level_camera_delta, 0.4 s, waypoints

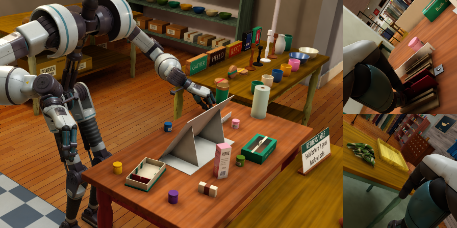R -302 785 1241, 9 94 -33, 49 -33 -81, 30, tips 21 23 153, 22 93 155, 8 54 93. L 265 1000 2115, 45 89 9, -83 38 40, 0, tips 20 -50 153, 24 -69 155, 9 -54 93. Base. Camera 1039, 3 44 90, 100 -6 0

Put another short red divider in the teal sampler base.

R501499500500500500501t500499500i500500500m500500500 L502488501501500501500t503489496i503514495m500500493 B500500500
